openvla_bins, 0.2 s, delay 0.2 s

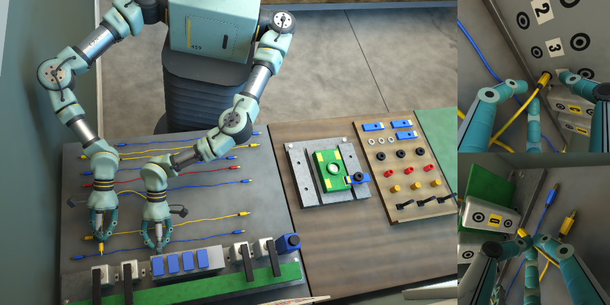R -397 260 1035, -8 99 11, -10 -12 99, 0, tips 0 -9 145, 8 1 150, -7 0 149. L -225 293 1048, -2 99 16, 31 15 -94, 39, tips 0 47 147, 16 -9 147, -15 -9 147. Base. Camera 1134, 13 -42 -90

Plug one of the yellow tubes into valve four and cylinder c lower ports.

141 127 131 128 128 128 0 128 128 128 128 128 128 128 128 128 136 110 120 128 128 128 69 128 128 128 128 128 128 128 128 128 128 128 128
